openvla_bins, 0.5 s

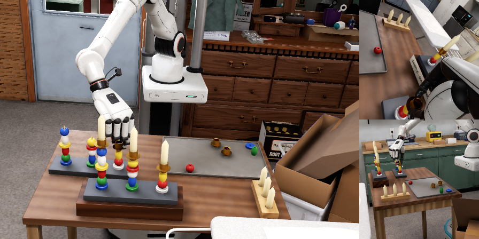R -210 77 1464, -6 89 45, 72 35 -59, 15, tips 21 40 177, 22 89 178, 10 63 99, -14 59 89, -31 58 80. Camera 874, 8 -89 -45

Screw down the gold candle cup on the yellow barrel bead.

128 128 128 128 128 128 0 115 138 127 140 118 127 128 128 128 128 128 128 128 128 128
